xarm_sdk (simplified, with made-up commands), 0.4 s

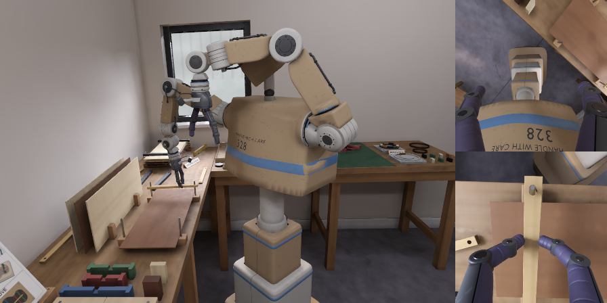R 122 -530 97, -13 10 -99, 67 74 -1, 16, tips 0 -16 146, 0 17 146. L 279 -51 465, 0 0 -100, 0 -100 0, 126, tips 0 75 146, 0 -74 147. Base. Camera 793 728 688, -59 -75 -29, -78 63 -5
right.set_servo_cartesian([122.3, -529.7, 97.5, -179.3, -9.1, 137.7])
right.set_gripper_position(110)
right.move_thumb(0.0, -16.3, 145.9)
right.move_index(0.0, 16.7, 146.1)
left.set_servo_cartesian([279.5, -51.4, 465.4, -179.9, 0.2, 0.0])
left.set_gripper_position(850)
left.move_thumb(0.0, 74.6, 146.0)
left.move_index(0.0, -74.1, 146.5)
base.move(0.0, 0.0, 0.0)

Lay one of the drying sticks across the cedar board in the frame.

right.set_servo_cartesian([122.4, -529.9, 52.3, -179.3, -8.9, 137.7])
right.set_gripper_position(8)
right.move_thumb(0.0, -0.1, 138.9)
right.move_index(0.0, -7.4, 135.1)
left.set_servo_cartesian([279.4, -51.6, 465.4, -179.8, 0.2, 0.0])
base.move(-0.1, -0.2, 0.0)
